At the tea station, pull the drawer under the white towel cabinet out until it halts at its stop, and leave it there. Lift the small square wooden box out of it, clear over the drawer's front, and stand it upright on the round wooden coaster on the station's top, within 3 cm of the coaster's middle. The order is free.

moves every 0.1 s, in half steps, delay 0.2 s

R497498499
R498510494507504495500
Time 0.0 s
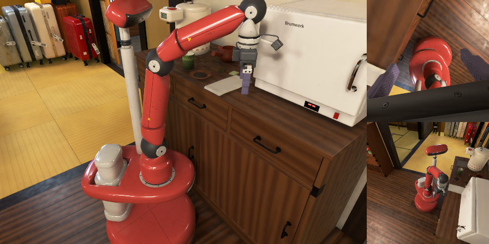C534 R543599443500600500485500401110e473585467

R503530486515512487500
R504542481522518483500
R505544479524522481460
R505544479524522481460
R505542479523520480460
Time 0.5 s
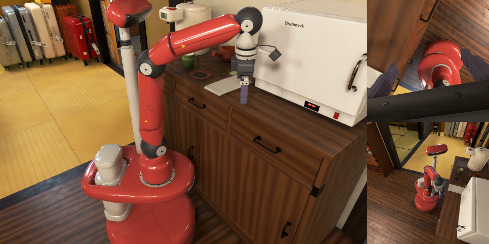C534 R544606441509599511476513404103e466585461

R505542479523520480460
R505542479525520480460
R505544479525520480500
R505542479523520480500e448514463
R505542479523520480500
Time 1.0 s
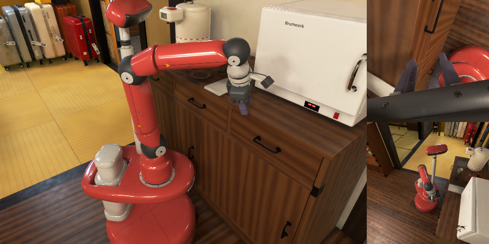C534 R546618435530591529463539416032e452586451

R507542478524522481500
R508542480524522481500
R509542482523520480500
R510542483523520480500
R514544485524520481500
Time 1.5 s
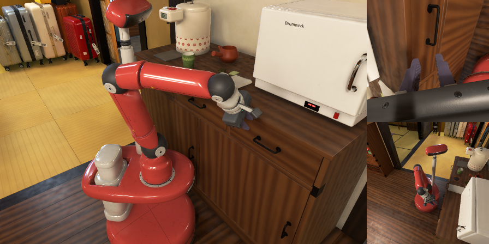C534 R548630430552576539457563435028e439590443

R517544489524520481500
R516544491524520481500
R518542495523520480500
R522542500521520481500
R522540504519518485500
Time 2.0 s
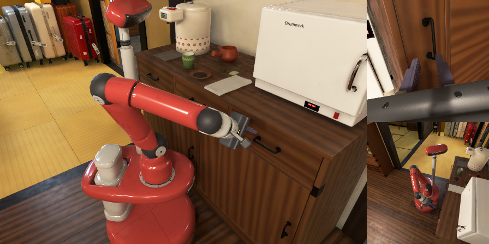C534 R552642427572556542460582459028e431595435

R523538509517514489500
R517528510510508493500
hold
R501502502
hold
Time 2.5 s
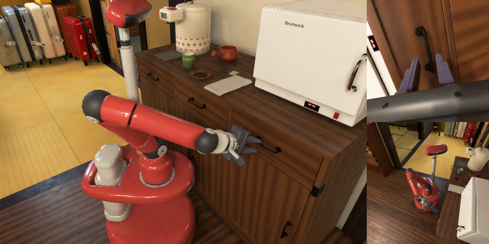C534 R558651428582541540466591475028e428602421

hold
R508504504
R520510511
R529516514
R535520515
R535520515
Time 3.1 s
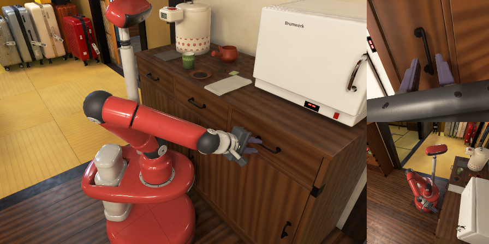C534 R560652429582542539466591475028e429603420

R529516514
R518510509
R508504504
hold
R498498501500502500472
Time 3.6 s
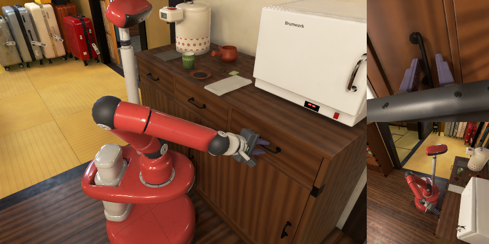C534 R568657432582542540466591475028e437604414

hold
hold
hold
hold
hold
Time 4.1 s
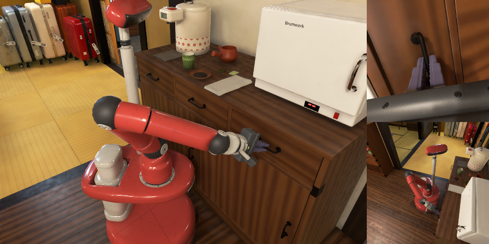C534 R568656432582541539466591475007e437604414

R486502490500500500500
R468498478
R447498461
R428498448
R418498440
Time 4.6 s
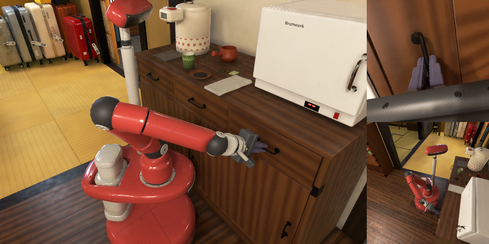C534 R565656430582541539467591475007e435605414

R417498438
R414498438
R413498436
R414498438
R417498438
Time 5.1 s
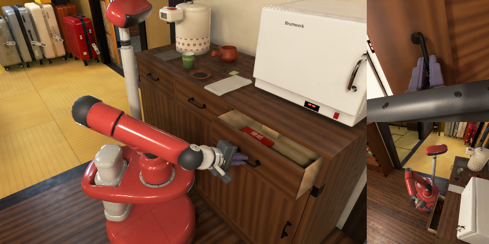C534 R543656414582541539467591475007e419607421

R417498438
R417500438
R417500438
R417500438
R417500438
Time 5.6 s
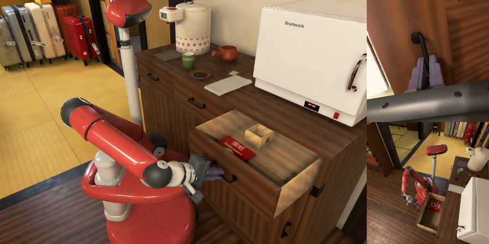C534 R520656397582541540467591475007e407612427

R417500438
R419500442
R424500445
R438500455
R452500465
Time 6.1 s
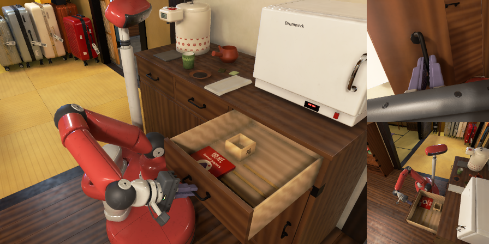C534 R498656381582541540467591475007e400618427

R467500477
R477500484
R485500489
R487500492
R491500494
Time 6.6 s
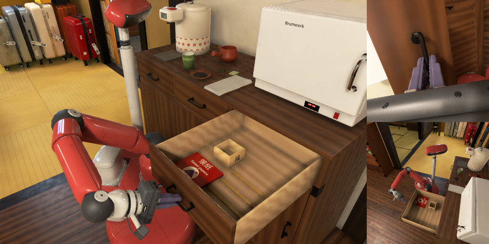C534 R488656373582541540467591475007e397621426

hold
hold
R493500497500500500521
R496500498
hold
R501494502
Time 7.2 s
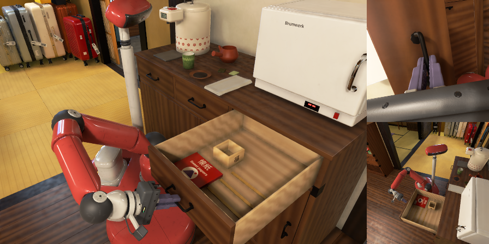C534 R487657373582541540467591475013e397622425

R483484492
R466470482498500504500
R472442488492500513500
R491414501487498523500
R516404520484496530500
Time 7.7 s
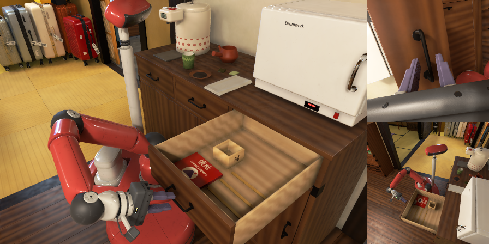C534 R482653370582542539466591475028e397622426

R533412533484496530500
R549434554485496527500
R561456568485496527500
R569480576483498528500
R571494580483498528500
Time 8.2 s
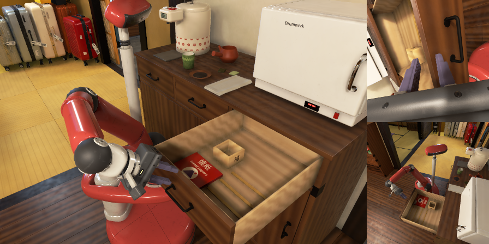C534 R486632377568565534446576462028e411604436

R570502581485496527500
R570504581486496529540
R570502581484496530540
R570500581483496528540
R570500581485498527540
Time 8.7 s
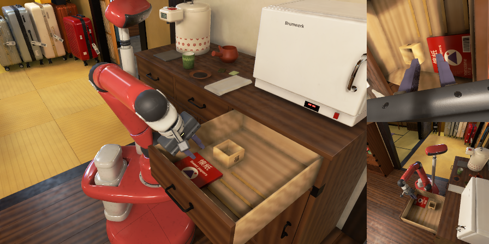C534 R505629397547585524430552451037e427591453

R567502580485498527540
R566514579485496527530
R562528574485496527500
R556552564485498527500
R545570552486498526500
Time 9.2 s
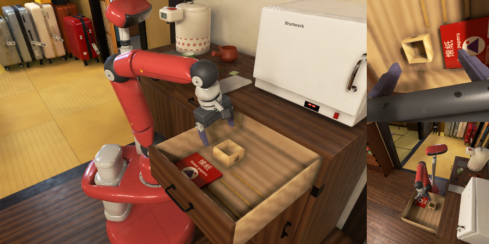C534 R523631419521597511421524443109e439587460

R528570534489498520500
R515556519493498512500
R506532508
hold
hold
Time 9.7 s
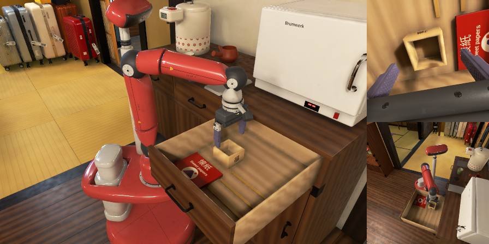C534 R533647431500600500420500440110e452585462

hold
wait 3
R499498498
hold
hold
hold
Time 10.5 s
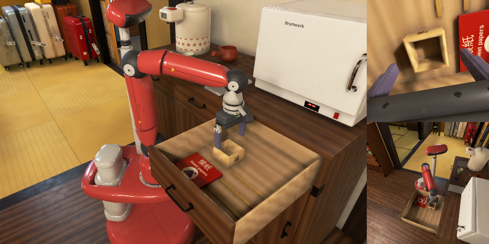C534 R534648431500600500420500440110e452585462

R497520499
R497540499500502500500
R497554499
R497558499
R496552501
R498540501
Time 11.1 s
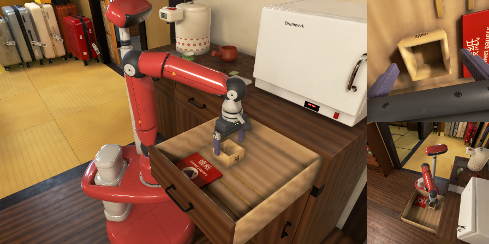C534 R533657431500600500419500441110e453585462

R498522501
hold
hold
R499498498500500500460
R499498498500500500460
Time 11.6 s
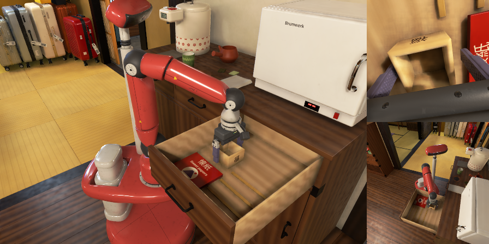C534 R533664432500600500419500441110e454585462

R500500500500500500460
R500500500500500500460
R500500500500500500490
R499500498500500500490
R499500498500500500490
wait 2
